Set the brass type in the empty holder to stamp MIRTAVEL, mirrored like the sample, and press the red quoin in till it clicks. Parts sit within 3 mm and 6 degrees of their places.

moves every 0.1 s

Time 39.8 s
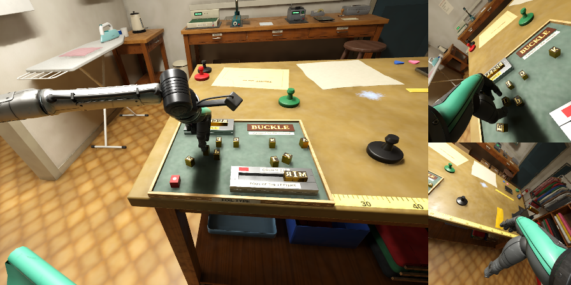C539 R633512264500600500543501590096t515488623i521606624m504606625r487607622l472604602e619522183 L489584363499600500485500401015t515474624i515431626m506456574r490460566l478461559e404527309 E526531

L500503503500501499500
L499507505
L499510503
L499510501
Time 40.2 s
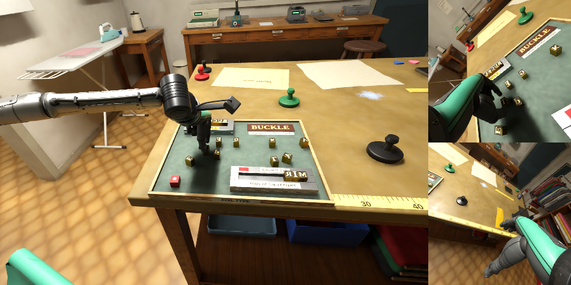C539 R633512264500600500543501590096t515488623i521606624m504606625r487607622l472604602e619522183 L489587364500600500484500401015t515474624i515431626m506456574r490460566l478461559e404528309 E526531

L500508500
L500505500
hold
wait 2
Lt500496500i500506500
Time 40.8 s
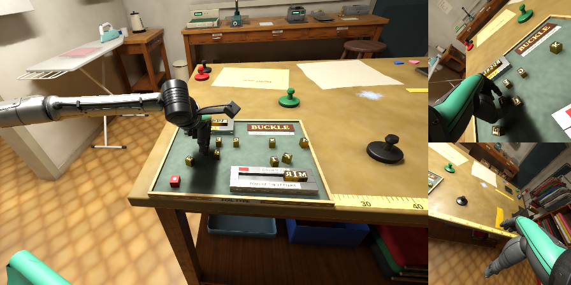C539 R633512264500600500543501590096t515488623i521606624m504606625r487607622l472604602e619522183 L488589364500600500484500401015t515474624i515431626m506456574r490460566l478461559e404528309 E526531

hold
Lt500496500i500506500
Lt500496500i500506500
Lt500501500i500502499
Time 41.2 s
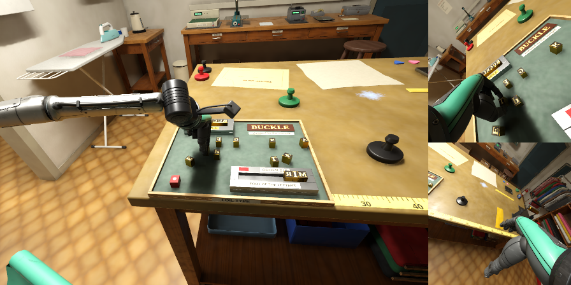C539 R633512264500600500543501590096t515488623i521606624m504606625r487607622l472604602e619522183 L488589364500600500484500401009t515471624i515437626m506456574r490460566l478461559e404528309 E526531

Lt501494498i501508497m500500499r500500499
Lt501487496i502513495m500500497r500500497l501500497
L500500500t502482495i503516495
L500497500m500500497r500500497
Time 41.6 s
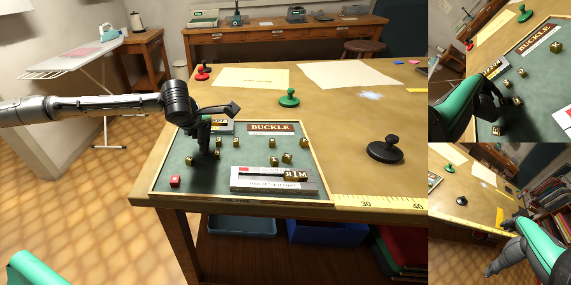C539 R633512264500600500543501590096t515488623i521606624m504606625r487607622l472604602e619522183 L488589364500600500484500401007t515470624i516439625m506456572r490460563l479461557e404528309 E526531

L500491500m500500497r500500497l501500498
L501484499i502516494m500500497l501499498
L502479498m500500497r500500497l500500498
L509478494498500500500m500500497l500500498
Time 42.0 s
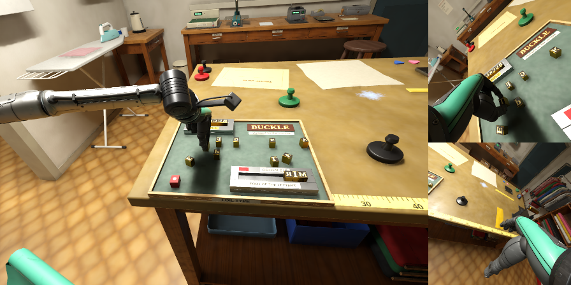C539 R633512264500600500543501590096t515488623i521606624m504606625r487607622l472604602e619522183 L489583364500600500484500401007t515470624i516439625m506456568r490460560l479460554e404527309 E526531

L520482487496500501500m500500497r500499497l500500498e515488510
L533489478495499501500e527484516
L545495471493499501500m500500497l500499498
L553498465491499502500r499499499
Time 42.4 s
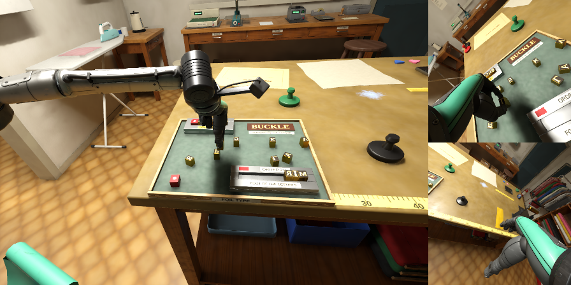C539 R633511264500600500543501590096t515488623i521606624m504606625r487607622l472604602e619522183 L502577355499600493485493401007t515470624i516439625m506456565r490459558l479460552e414521315 E526531

L557500462491498502500
L555500464492498501500e553490516
L549501468492499501500m500499499r500499499l500499500e550493511
L538501475493499500500e539496506
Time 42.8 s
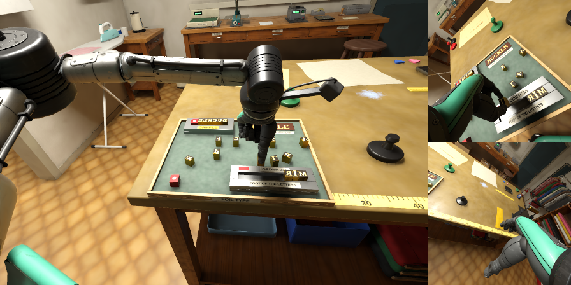C539 R633511264500600500543501590096t515488623i521606624m504606625r487607622l472604602e619522183 L525577339497598480488480403007t515470624i516439625m507456563r490458557l478459551e437517322 E526531

L525502483496499500500
L513500491498500500500
L504501496
hold
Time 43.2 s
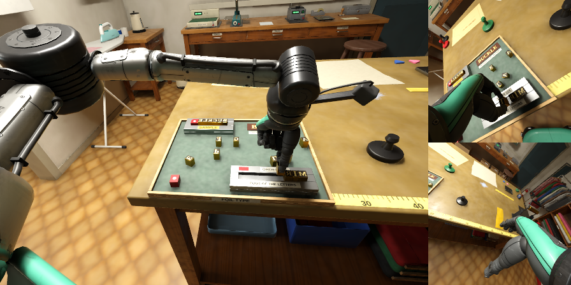C539 R633512264500600500543501590096t515488623i521606624m504606625r487607622l472604602e619522183 L532578334497597476489475404008t515470624i516439625m507455563r490458556l478458551e445517323 E526531

L500499501500500499500
hold
hold
hold
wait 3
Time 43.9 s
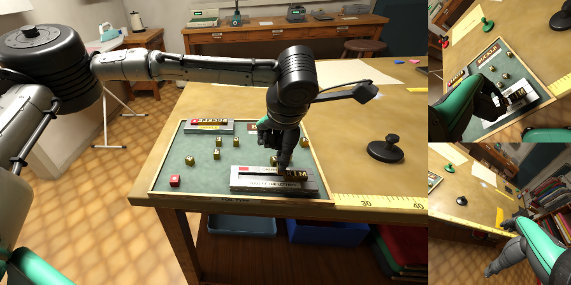C539 R633512264500600500543501590096t515488623i521606624m504606625r487607622l472604602e619522183 L533578334498597476488476404008t515470624i516439625m507455563r490458556l478458551e445517323 E526531

L500502500
L500504501500499500500
L500505501
L500505501500499500500
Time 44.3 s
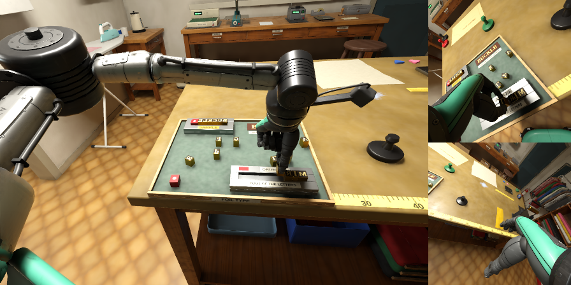C539 R633512264500600500543501590096t515488623i521606624m504606625r487607622l472604602e619522183 L533580335498597476489476404008t515470624i516439625m507455563r490458556l478458551e445518323 E526531

L499506501
L499505500
L500505500
L500505500
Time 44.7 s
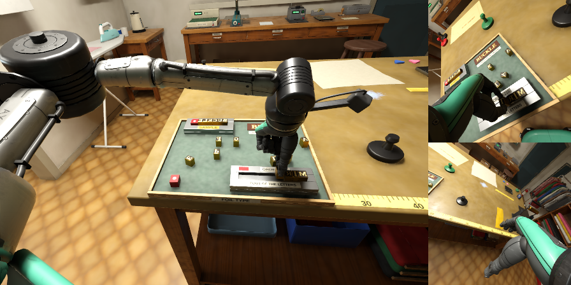C539 R633511264500600500543501590096t515488623i521606624m504606625r487607622l472604602e619522183 L533583335498597476490475404008t515470624i516439625m507455563r490458556l478458551e445519324 E526531

L500504501
L500501502
L500500502501500500500
L500500500502500500500
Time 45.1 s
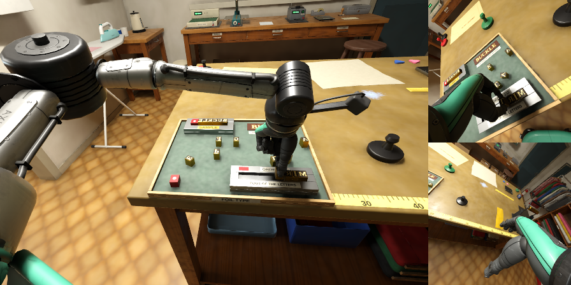C539 R633511264500600500543500590096t515488623i521606624m504606625r487607622l472604602e619522183 L533584336498597476490476403008t515470624i516440625m507455563r490458556l478458551e445520324 E526531

L500500498507500499500
L500501496512500499500
L500502495514500498500
L500503495514500498500
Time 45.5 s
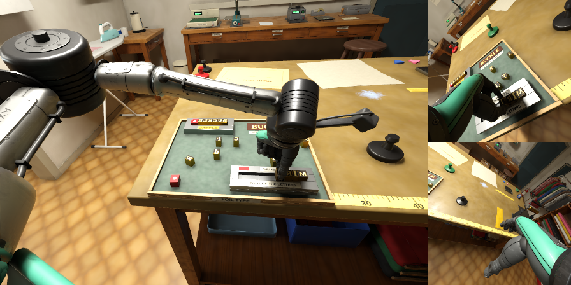C539 R633512264500600500543501590096t515488623i521606624m504606625r487607622l472604602e619522183 L533584334500600493489493401008t515470624i516439625m507455563r490458556l478458551e446519324 E526531

L500504496510500499500
L502503498505500500500
L502503499e503498500
Le503496499
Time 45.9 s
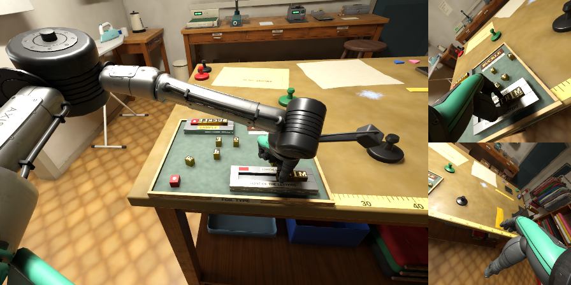C539 R633512264500600500543501590096t515488623i521606624m504606625r487607622l472604602e619522183 L533586334500600500489500401008t515470624i516439625m507455563r490458556l478458551e447519324 E526531

hold
hold
hold
Lt502485495i502513495r500499499
Lt501493498i501506498
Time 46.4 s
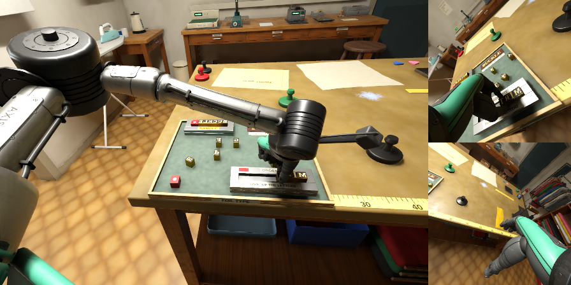C539 R633512264500600500543501590096t515488623i521606624m504606625r487607622l472604602e619523183 L534586334500600500489500401008t515470624i515439625m507455563r490457556l478458551e448519324 E526531

Lt500501500i500499500r500501500
Lr500501500
Lt500502500i500499500
Lt500502500i500499500
Lt500504500i500497500
Li500497500
Lt500501500i500496500m500500502r500501502l500501501
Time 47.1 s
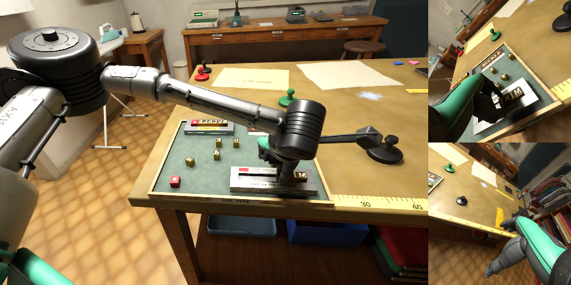C539 R633512264500600500543501590096t515488623i521606624m504606625r487607622l472604602e619523183 L533587334500600500489500401015t515475624i516435625m507455563r490458556l478458551e448519324 E526531

Lm500501506r500501504l500500503
Ll500501504
L500496500m500500506r500501506l501503504
L500492500m500500502l501502504
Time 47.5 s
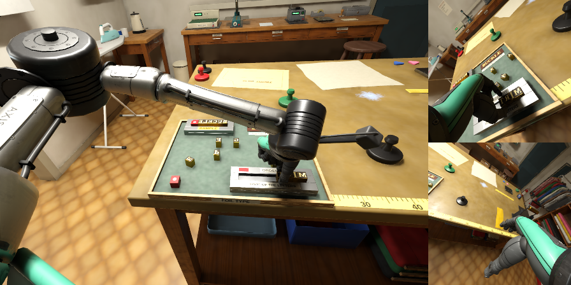C539 R633512264500600500543501590096t515488623i521606624m504606625r487607622l472604602e619523183 L533586334500600500489500401016t515475624i516432625m507456568r490459560l478459555e448518324 E526531

L500488501500498500500m500500502r500500504l501501504
L501486502500495500500m500500502r500500502
L505488507500488500500r500500502
L508494513500479500500m500500502
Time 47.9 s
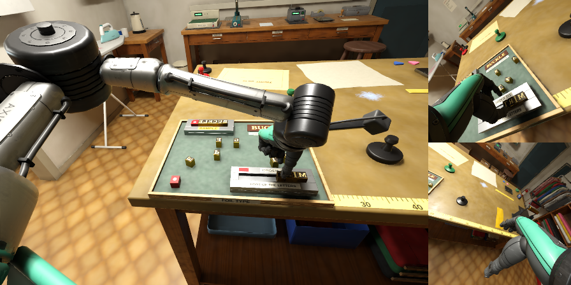C539 R633512264500600500543500590096t515488623i521606624m504606625r487607622l472604602e619523183 L534581335500600500495500400016t515474624i516432625m507456571r490460565l479461559e450517323 E526531

L511498518500470500500m500500502
L513499522500463500500e543505496
L514500523500461500500m500500502e546506493
L514501523500462500500e546508490
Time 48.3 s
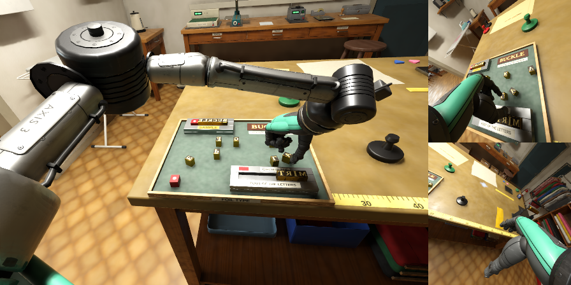C539 R633512264500600499543501590096t515488623i521606624m504606625r487607622l472604602e619522183 L539580344500600500548499412015t515474624i516432625m507456574r490460566l479461559e466518322 E526531

L512502519500468500500
L508506514500476500500
L504507509501486500500
L501506504501494500500
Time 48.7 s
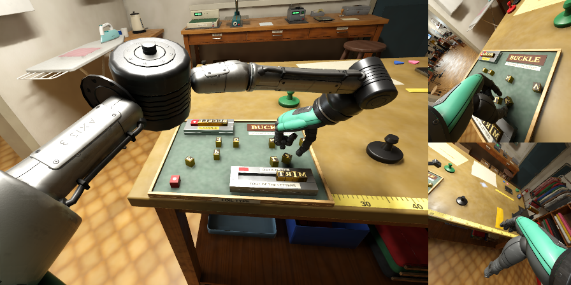C539 R633512264500600500543500590096t515488623i521606624m504606625r487607622l472604602e619522183 L543582350500600499575499434015t515474624i516432625m507456575r490460566l479461559e480523318 E526531

L500504501500498500500
hold
hold
hold
hold
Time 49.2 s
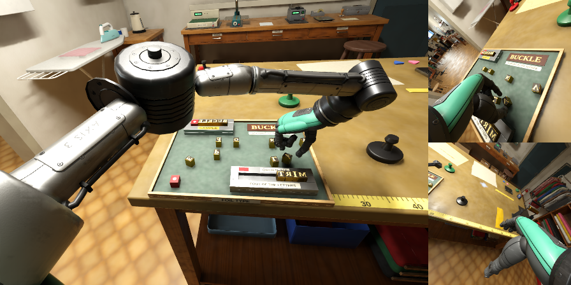C539 R633512264500600500543501590096t515488623i521606624m504606625r487607622l472604602e619522183 L543584351500600499577499437015t515474624i516432625m507456575r490460566l479461559e480524318 E526531

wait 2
L498504502501500500500
L497508503501501500500
L498510502
L499510501
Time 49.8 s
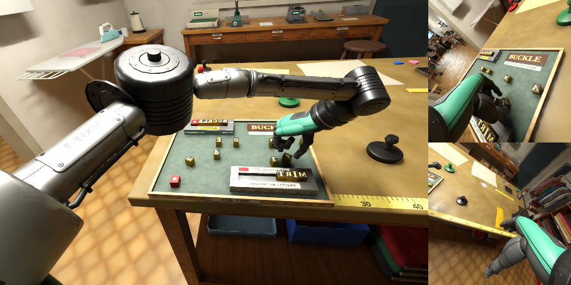C539 R633512264500600500543501590096t515488623i521606624m504606625r487607622l472604602e619522183 L543586352500600500577500436015t515474624i516432625m507456575r490460566l479461559e480525318 E526531

L499508500
L500505500
L500502500
hold
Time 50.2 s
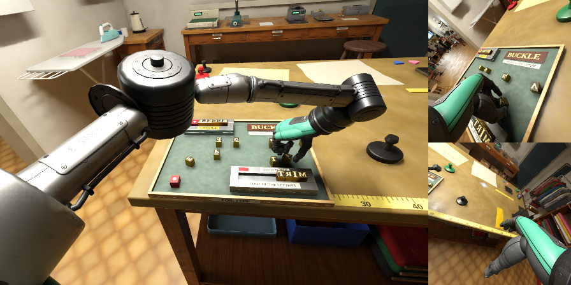C539 R633512264500600500543501590096t515488623i521606624m504606625r487607622l472604602e619522183 L543589352500600500577500436015t515474624i516432625m507456575r490460566l479461559e480527318 E526531

hold
hold
hold
L499499500
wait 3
Lt500496500i500505500
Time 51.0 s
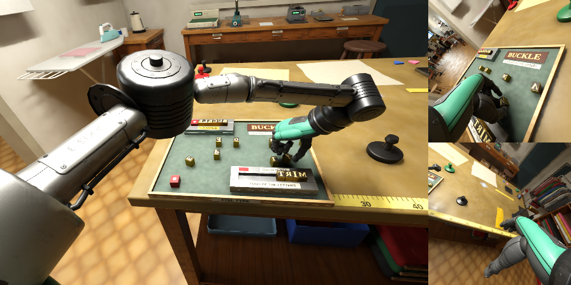C539 R633512264500600500543501590096t515488623i521606624m504606625r487607622l472604602e619522183 L543589352500600500577500436015t515474624i516432625m507456575r490460566l479461559e480527318 E526531

hold
Lt500496500i500505500
Lt500496500i500505500
Lt500501500i500505500
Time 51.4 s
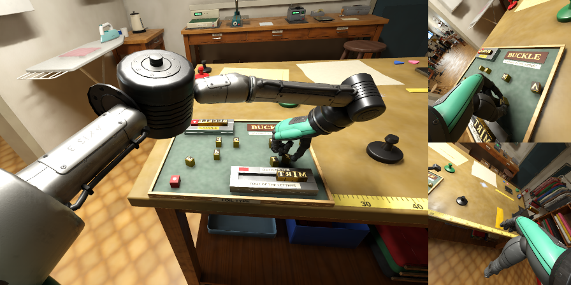C539 R633512264500600500543501590096t515488623i521606624m504606625r487607622l472604602e619522183 L543589352500600500577500436009t515471624i515437626m507456575r490460566l479461559e480527318 E526531

Lt501495499i501506498m500500499
Lt501488497i502511496m500500497r500500497l500499498
Lt502481494i503515494l501500497
L500497500i502514495m500500497r500500497l501500497
